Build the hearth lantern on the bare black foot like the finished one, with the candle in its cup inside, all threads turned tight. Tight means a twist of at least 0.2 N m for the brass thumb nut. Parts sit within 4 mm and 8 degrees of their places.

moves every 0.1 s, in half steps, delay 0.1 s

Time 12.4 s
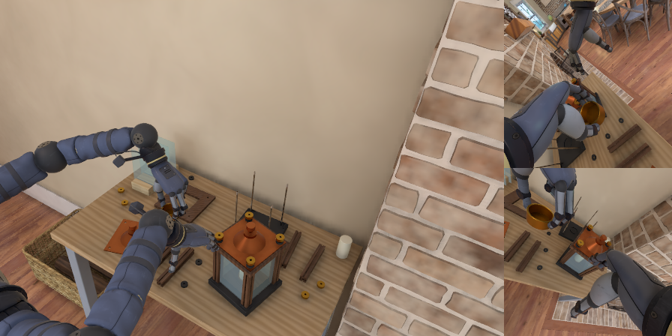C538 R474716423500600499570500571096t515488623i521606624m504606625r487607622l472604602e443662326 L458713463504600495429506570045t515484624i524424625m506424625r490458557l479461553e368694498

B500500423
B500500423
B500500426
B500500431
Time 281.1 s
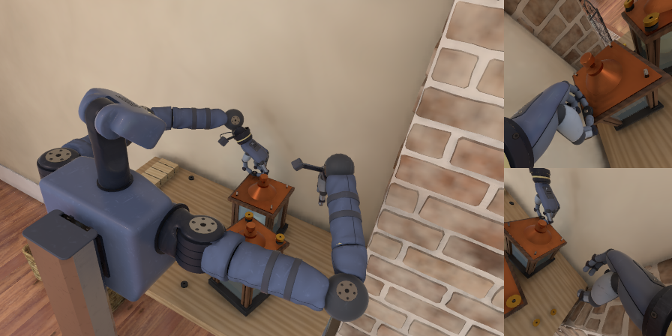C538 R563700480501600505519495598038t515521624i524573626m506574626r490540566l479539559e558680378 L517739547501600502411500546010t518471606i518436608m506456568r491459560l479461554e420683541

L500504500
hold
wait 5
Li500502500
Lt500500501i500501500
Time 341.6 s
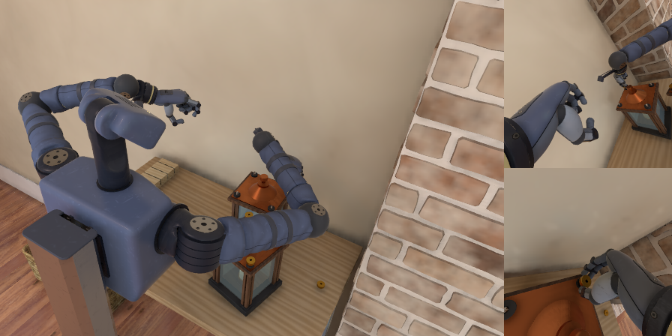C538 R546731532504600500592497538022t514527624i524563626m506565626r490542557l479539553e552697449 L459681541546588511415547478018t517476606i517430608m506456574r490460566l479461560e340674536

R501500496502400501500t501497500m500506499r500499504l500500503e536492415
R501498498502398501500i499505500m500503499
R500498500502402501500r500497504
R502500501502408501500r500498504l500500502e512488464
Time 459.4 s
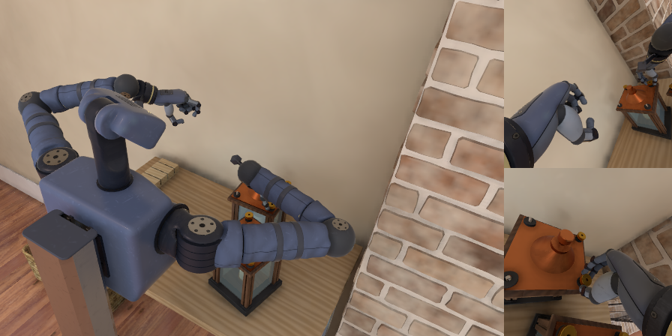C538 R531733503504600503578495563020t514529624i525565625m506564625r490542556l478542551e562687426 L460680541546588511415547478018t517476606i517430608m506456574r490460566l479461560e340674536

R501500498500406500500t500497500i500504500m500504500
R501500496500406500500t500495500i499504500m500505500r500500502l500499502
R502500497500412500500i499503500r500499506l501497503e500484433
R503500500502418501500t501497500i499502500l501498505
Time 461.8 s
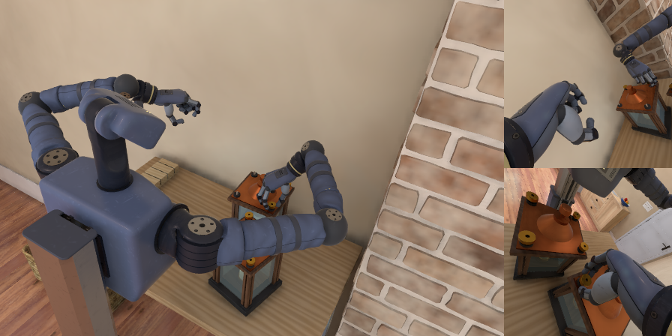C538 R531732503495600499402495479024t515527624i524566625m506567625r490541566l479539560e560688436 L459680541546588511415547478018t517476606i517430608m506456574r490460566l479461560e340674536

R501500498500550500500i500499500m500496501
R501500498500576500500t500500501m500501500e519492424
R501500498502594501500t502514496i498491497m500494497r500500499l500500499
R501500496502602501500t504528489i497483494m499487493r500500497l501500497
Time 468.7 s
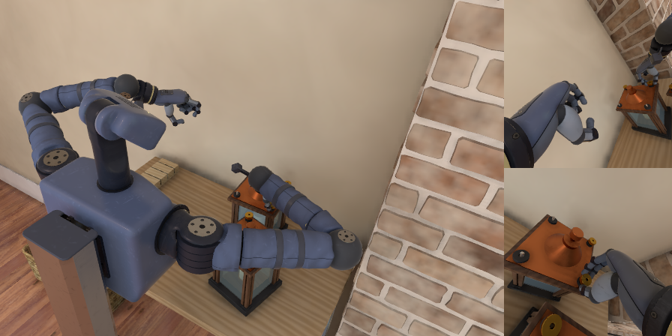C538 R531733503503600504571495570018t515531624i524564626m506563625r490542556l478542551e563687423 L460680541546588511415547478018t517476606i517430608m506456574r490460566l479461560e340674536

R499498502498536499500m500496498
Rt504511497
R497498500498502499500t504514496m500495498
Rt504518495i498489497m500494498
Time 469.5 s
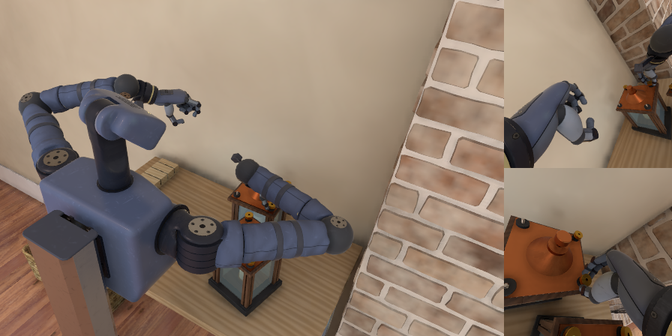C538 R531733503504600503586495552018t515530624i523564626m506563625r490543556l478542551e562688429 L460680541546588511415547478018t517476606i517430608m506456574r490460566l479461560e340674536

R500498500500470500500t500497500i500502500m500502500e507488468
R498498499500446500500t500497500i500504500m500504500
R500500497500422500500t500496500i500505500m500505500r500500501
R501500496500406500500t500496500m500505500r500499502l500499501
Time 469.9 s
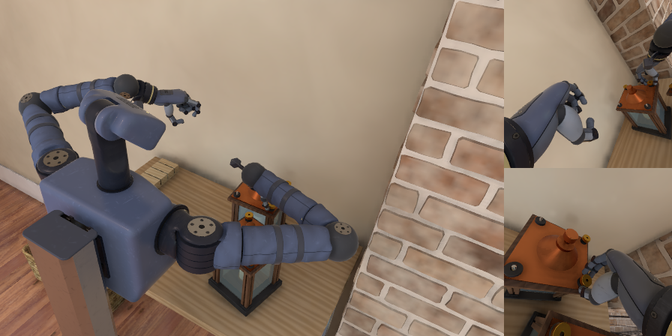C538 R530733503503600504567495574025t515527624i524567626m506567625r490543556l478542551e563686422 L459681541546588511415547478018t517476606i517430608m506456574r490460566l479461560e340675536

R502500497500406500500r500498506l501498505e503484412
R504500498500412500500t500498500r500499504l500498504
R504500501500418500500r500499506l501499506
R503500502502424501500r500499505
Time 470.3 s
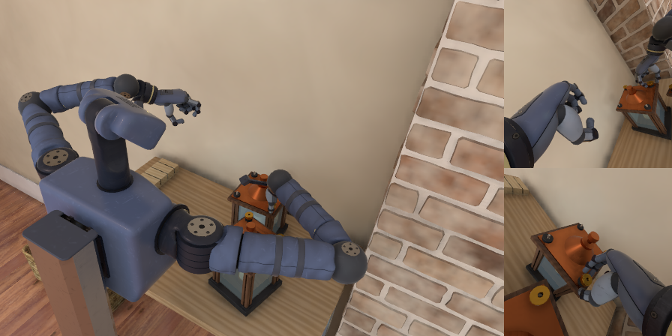C538 R531733502500600504497496600032t515523624i524571626m506571625r490541561l478540555e564684403 L460680541546588511415547478018t517476606i517430608m506456574r490460566l479461560e340674536

R503500502502426501500r500499505l501499504e500492500
R504500501502424501500r500500502l500500502
R502500501500424500500r500500501l500500501
R500500500500420500500e502504544
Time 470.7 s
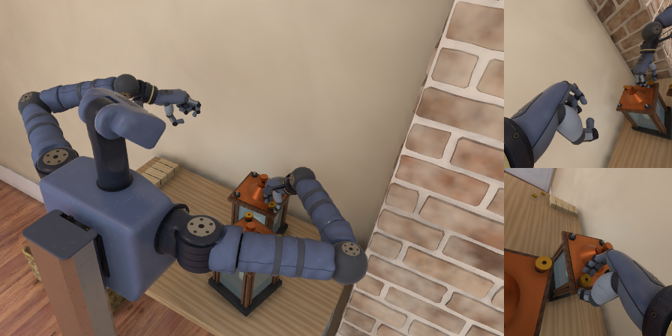C538 R531733503497600504451495587033t515523624i524571626m506571625r490540566l479539559e564683403 L460680541546588511415547478018t517476606i517430608m506456574r490460566l479461560e340674536

R500500503500410500500
R500500503500400500500
R499500502500396500500
R499500502500398500500e483506600
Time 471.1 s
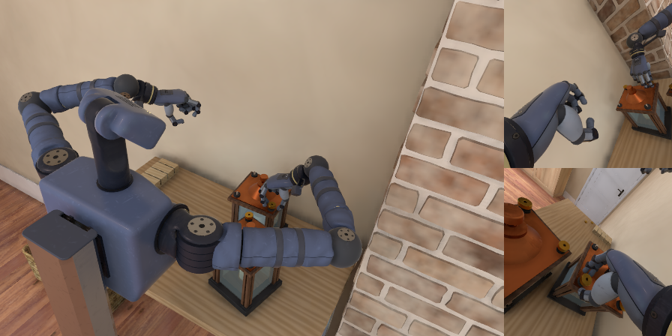C538 R531733503495600501404495526033t515523624i524571626m506571625r490540566l479539559e563686422 L460680541546588511415547478018t517476606i517430608m506456574r490460566l479461560e340674536

R499500502498414499500
R499500502498436499500
R500500500498464499500
hold
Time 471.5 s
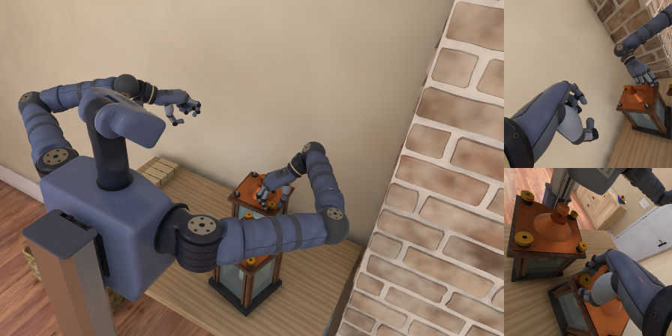C538 R531733503495600498403494478033t515523624i524571626m506571625r490540566l479539559e560686436 L459681541546588511415547478018t517476606i517430608m506456574r490460566l479461560e340674536

hold
hold
Rt500504500i500493499m500496500
R498500499500502500500
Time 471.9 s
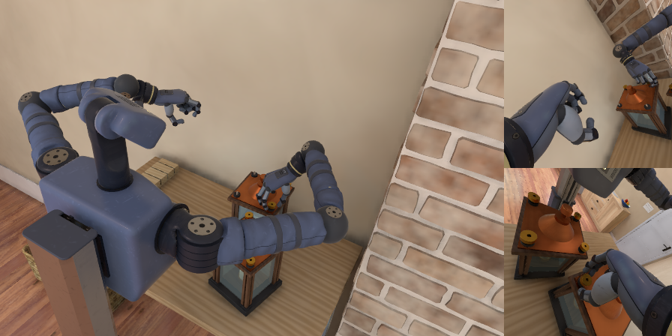C538 R531733503495600498403495477031t515524624i524570626m506570625r490540566l479539559e560686436 L460680541546588511415547478018t517476606i517430608m506456574r490460566l479461560e340674536

R498500499500504500500t500504500m500496500
R500500500500508500500t500503500i500497500m500496500
R500500500501526498500t500503500m500496500
R501500498501548498500t500503500i500501500m500496500e514494454
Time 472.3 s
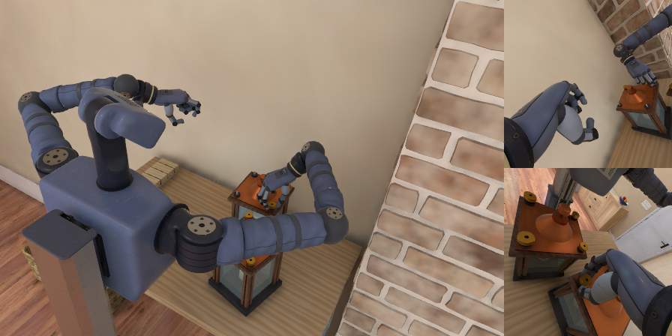C538 R531733503495600499401495487022t515528624i524564625m506565625r490540566l479539559e560686434 L459680541546588511415547478018t517476606i517430608m506456574r490460566l479461560e340674536

R502500497502574501500t501507498i499497499m500497499
R501498498502596501500t503522492i498488496m500490495r500500498l500500498
R500500497502604501500t505534485i497480493m500484492r500500497e513488402
R500498497502602501500l501500497
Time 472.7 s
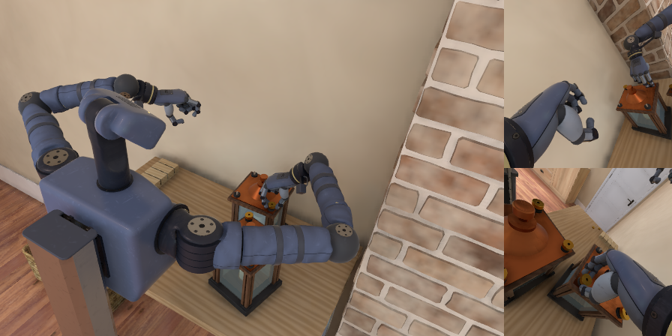C538 R531733503496600502413496550017t515532623i524564625m506563624r490540564l479539558e564685415 L460680541546588511415547478018t517476606i517430608m506456574r490460566l479461560e340674536

R498498496502592501500i497480492m499484493r500500497
R497498498502584501500t505529487i497481493m499485493r500500497l501501498
R498498499500578500500t505526490i497483495m499487495l500500498
R498498499500574500500t504523491i496486495m500489495r500500497l500500498
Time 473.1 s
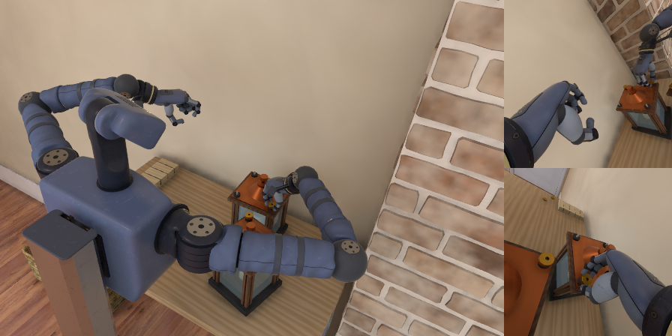C538 R531733503497600504455495589016t514532623i525563625m506563624r491540561l479540556e564683404 L460680541546588511415547478018t517476606i517430608m506456574r490460566l479461560e340674536

R497498498500574500500t504520493i497488496m499490496l500500498
R496498499500578500500t504516495i497489497m500492497r500501497l500501498
R497498500500580500500t504514496i498490497m500493497l500501498
R497498500500584500500t504513497l500501498
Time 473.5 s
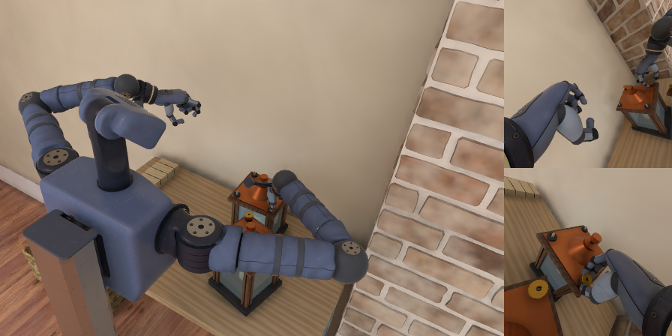C538 R531733503500600505510495599018t514531624i524564626m506564625r491541558l479540553e564682403 L460680541546588511415547478018t517476606i517430608m506456574r490460566l479461560e340674536

R497500500500594500500t503512497m500494498r499501499
R497498500498598499500t503513496r499501499l500501499e495506601
R497498500498588499500
R497498500500568497500r500501499
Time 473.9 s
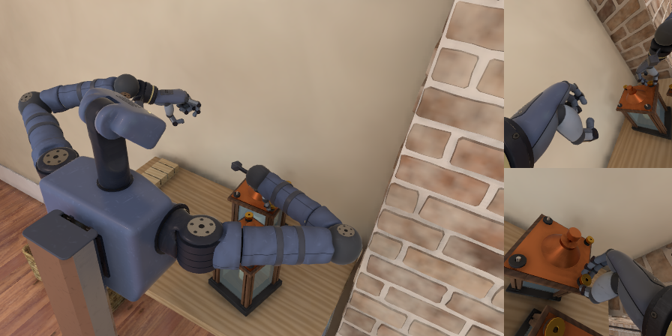C538 R531733503503600504575495566018t515530624i524564625m506563625r490542557l478542551e563684423 L460680541546588511415547478018t517476606i517430608m506456574r490460566l479461560e340674536

R497498500500538497500e489500552
R498498499498514499500t503515495i498489496m500493497r500501499
Rt504516495
Rt504513496i498490497m500494497
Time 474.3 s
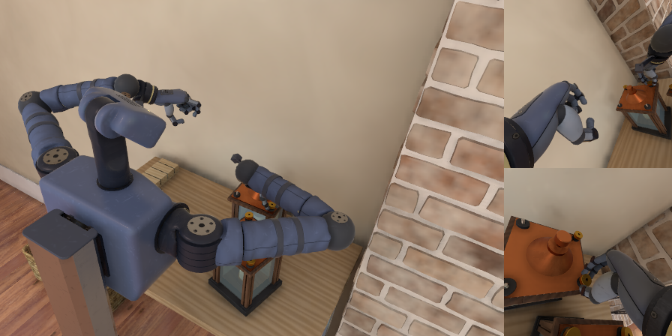C538 R531733503505600504585494552018t515531624i524564625m506563625r490542556l478542551e562684429 L460680541546588511415547478018t517476606i517430608m506456574r490460566l479461560e340674536

Rt503511497i498491498m500495498
Rt503512497
R497496500i498490497
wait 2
Rt502510497i498493498m500496498
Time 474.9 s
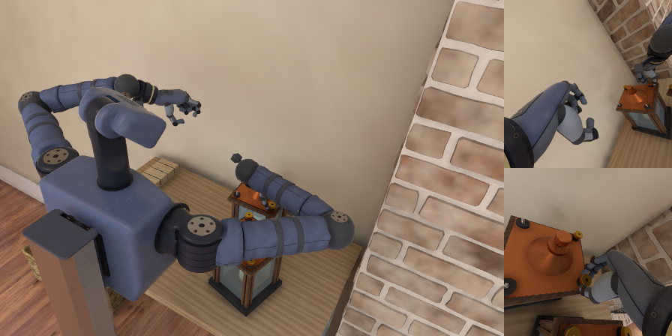C538 R531733503505600503585495552018t515530624i524564626m506563625r490543556l478542551e562684429 L460680541546588511415547478018t517476606i517430608m506456574r490460566l479461560e340674536

R497496500500494500500t501503499i499498499m500499499
R498496499500472500500t500499500i500501500m500501500
R498496499500448500500t500498500i500502500m500502500
R500498497500424500500t500497500i500503500m500503500
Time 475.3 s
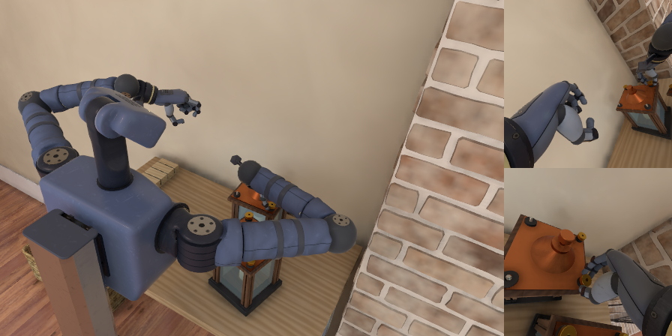C538 R531733503504600503577495563021t515529624i524565626m506565625r490543556l478542551e562684426 L460680541546588511415547478018t517476606i517430608m506456574r490460566l479461560e340674536

R500500497500408500500t500496500i500504500m500504500
R501500496500406500500t500495500i500505500m500505500r500500503l501498502e504488411
R502500497502412501500m500503500r500499504l501497503
R503500500500418503500r500498507l500499504e499488454
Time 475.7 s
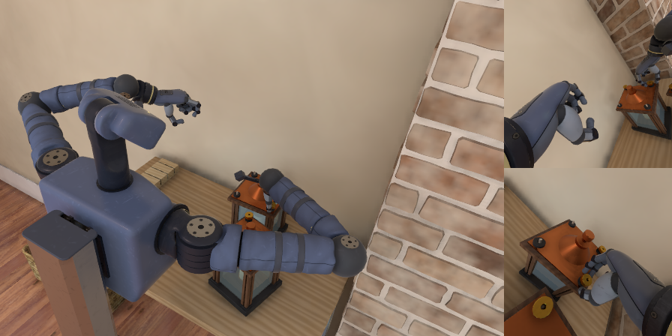C538 R530732502501600505514495599032t515524624i524571626m506571625r490542558l479540553e564682405 L459680541546588511415547478018t517476606i517430608m506456574r490460566l479461560e340675536

R504500501499422502500r500499504l500499503
R504500501500426500500r500500504
R502500501502426501500r500500502l500500502
R502498501502424501500r500500502l500500502
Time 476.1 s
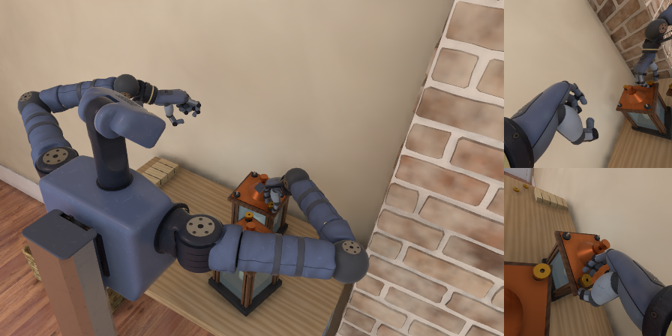C538 R531732502498600504465496594033t515523624i524571626m506571625r490541563l478539556e564681402 L459680541546588511415547478018t517476606i517430608m506456574r490460566l479461560e340674536

R502500501500420500500r500500502e501528538
R502502501500410500500l501500502
R500502503500400500500r500499501
R499500504500396500500r500499501l501500502
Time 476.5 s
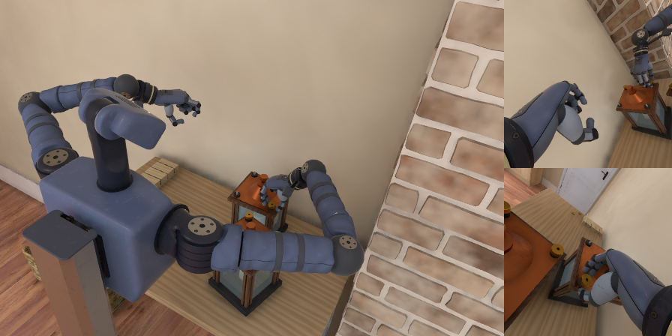C538 R531732503495600502411495546033t515523624i524571626m506571625r490541565l479539558e564687416 L460680541546588511415547478018t517476606i517430608m506456574r490460566l479461560e340674536

R499500502500398500500l500500501
R497500500498412499500e481496586
R499500502498432499500
R500498500500462497500
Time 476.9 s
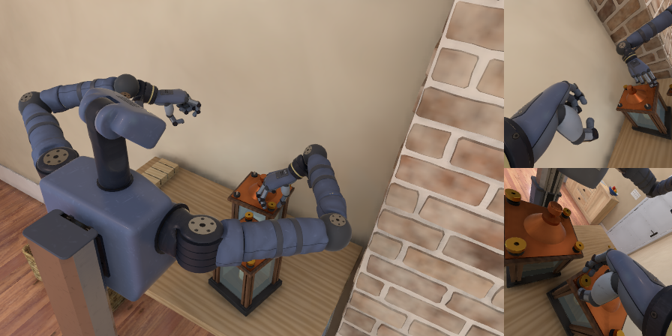C538 R531732503494600499402494483033t515523624i524571626m506571625r490540566l479539559e560687435 L460680541546588511415547478018t517476606i517430608m506456574r490460566l479461560e340674536

Re497490510
hold
hold
hold
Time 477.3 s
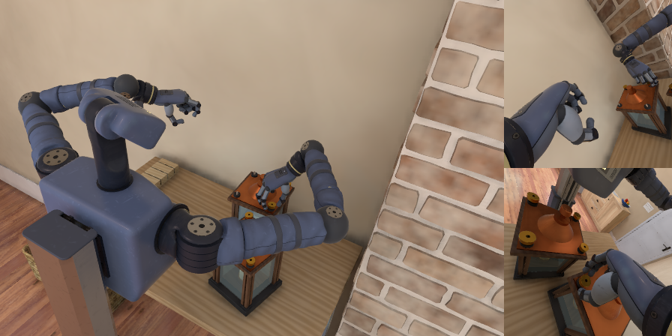C538 R531732503495600499403495477033t515523624i524571626m506571625r490540566l479539559e560686436 L460680541546588511415547478018t517476606i517430608m506456574r490460566l479461560e340674536

hold
hold
hold
R503502500
hold
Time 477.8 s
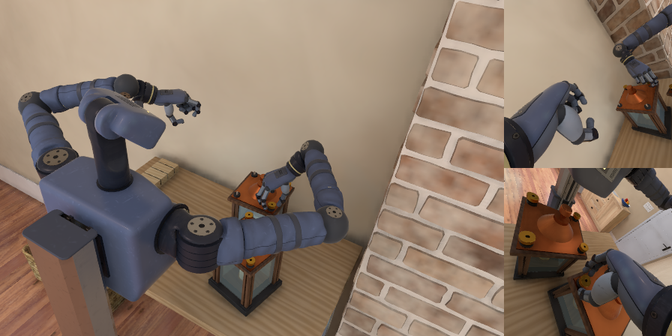C538 R531732503495600499403495478033t515523624i524571626m506571625r490540566l479539559e560686436 L460680541546588511415547478018t517476606i517430608m506456574r490460566l479461560e340674536

R500502500
hold
hold
Rt500503500i500495500m500496500
Rt500504500i500494500m500495500
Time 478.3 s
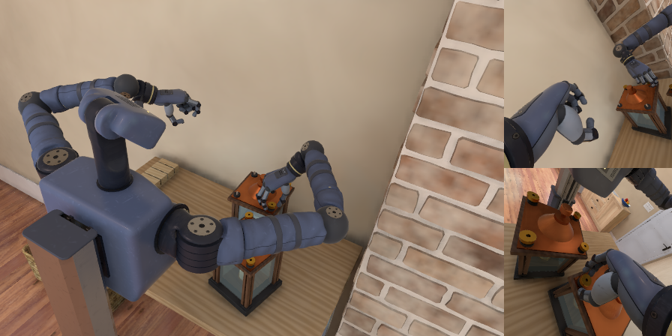C538 R531733503495600499403495478033t515523624i524571626m506571625r490540566l479539559e560686436 L460680541546588511415547478018t517476606i517430608m506456574r490460566l479461560e340674536

Rt500504500i500494500m500495500
Rt500504500i500493500m500495500
Rt500503500i500494500m500495500
Rt500503501i499498500m500499500
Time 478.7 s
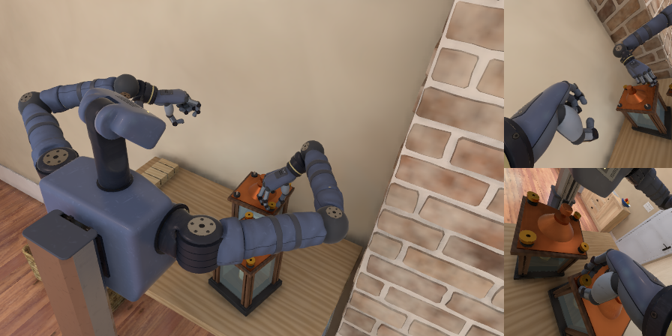C538 R531733503495600499403495478021t515527624i525563626m506564626r490540566l479539559e560686436 L459680541546588511415547478018t517476606i517430608m506456574r490460566l479461560e340674536

Rt500504499i499496499m500498499
Rt501514496i498492497m500494497r500500498l500500498
Rt502522492i498488495m499489495r500500497l501500497
Rt502522492i498487495m499489495
R500500500500502500500t502523492i498486495m499487495r500500497l501501497
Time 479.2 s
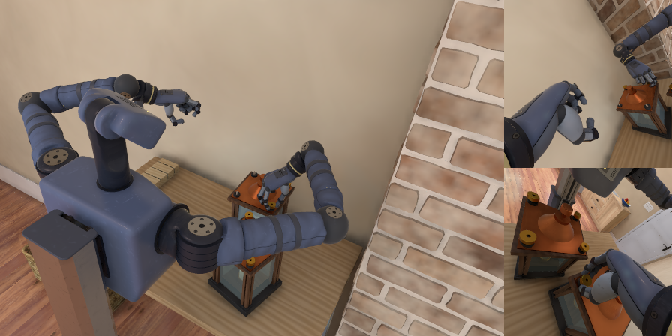C538 R531733503495600499403495478018t515530624i524563625m506564625r490540564l479539557e560686436 L460680541546588511415547478018t517476606i517430608m506456574r490460566l479461560e340674536

R500498500500520500500t502522492r500500497
R500498500500540500500l500500498
R500498500502560501500m500488495r500500497l500500498
R501498498502572501500
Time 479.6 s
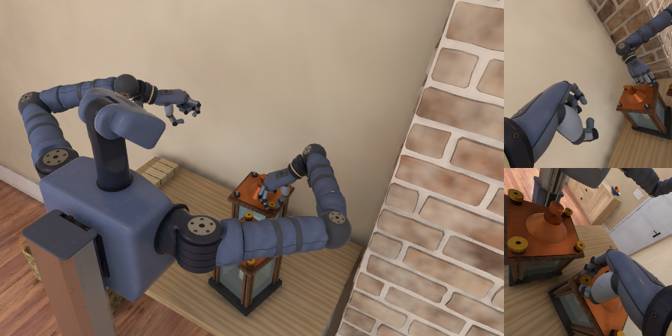C538 R531733503495600499400495498017t515530624i524562625m505563625r490540561l479540555e561687432 L459680541546588511415547478018t517476606i517430608m506456574r490460566l479461560e340674536

R501500498500578500500r500501497l500501498e514490421
R500500500500578500500
R500498500502566501500
R500498500502550501500t502522492r499501498l500501499
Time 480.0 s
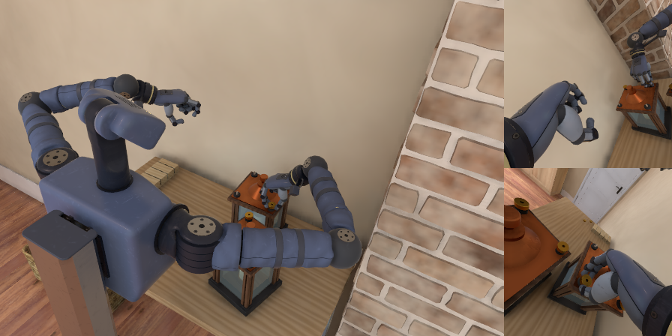C538 R531733503496600503418495556017t515530624i524562625m506563625r490541558l479541552e564685413 L459680541546588511415547478018t517476606i517430608m506456574r490460566l479461560e340674536

R500498500502528501500
R500498500500510500500
Ri498487496r500502499l500501499
hold
